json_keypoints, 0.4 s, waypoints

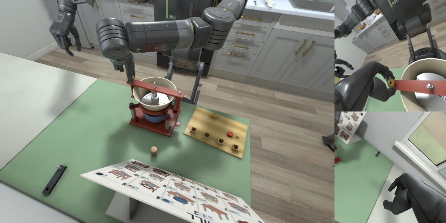R 414 -373 231, 0 0 -100, 100 -1 0, 16, tips 15 25 124, 15 69 125, 7 44 74, -10 40 66, -21 39 60. L 463 -84 201, 0 0 -100, 87 50 0, 17, tips 15 -31 124, 24 -63 125, 6 -63 125, -10 -42 56, -22 -42 51. Base. Camera 866 191 562, -62 -19 -76, -32 95 3
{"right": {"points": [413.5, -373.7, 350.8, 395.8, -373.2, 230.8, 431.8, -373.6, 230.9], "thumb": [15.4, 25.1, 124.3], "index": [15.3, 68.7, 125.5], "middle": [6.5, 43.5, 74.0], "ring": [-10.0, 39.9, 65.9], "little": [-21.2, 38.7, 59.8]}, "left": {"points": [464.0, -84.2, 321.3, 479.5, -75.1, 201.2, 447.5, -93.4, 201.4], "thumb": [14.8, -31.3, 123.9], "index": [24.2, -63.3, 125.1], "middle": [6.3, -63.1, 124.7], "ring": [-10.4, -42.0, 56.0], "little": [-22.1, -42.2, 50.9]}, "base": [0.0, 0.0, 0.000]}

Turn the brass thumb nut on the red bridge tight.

{"right": {"points": [413.2, -373.9, 350.6, 395.6, -373.4, 230.6, 431.7, -373.8, 230.7], "thumb": [15.3, 25.3, 124.3], "index": [15.7, 68.5, 125.3], "middle": [6.5, 43.7, 73.5], "ring": [-10.0, 39.9, 65.8], "little": [-20.9, 38.6, 59.9]}, "left": {"points": [463.9, -84.4, 322.2, 478.7, -73.4, 202.1, 447.6, -95.0, 202.3], "thumb": [14.8, -30.1, 123.9], "index": [24.3, -64.5, 125.1], "middle": [6.3, -64.2, 124.8], "ring": [-10.6, -42.2, 55.8], "little": [-21.7, -42.2, 50.7]}}
